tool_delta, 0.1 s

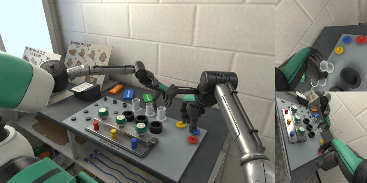R 155 378 506, 1 100 0, -9 0 100, 34, tips 15 22 124, 24 71 126, 6 72 125, -10 40 66, -22 39 60. L 103 476 784, 0 100 1, -90 1 -43, 53, tips 15 -13 124, 21 -81 125, 4 -81 125, -12 -82 122, -27 -83 109. Base. Camera 564, -1 45 89, 100 2 0

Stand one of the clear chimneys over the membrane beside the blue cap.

R500500500500500500499t500500500i500500500m500500500r500500500l500500500 L500501511500500500501t500501500i500500500m500500500r500500500l500500500 B500500500
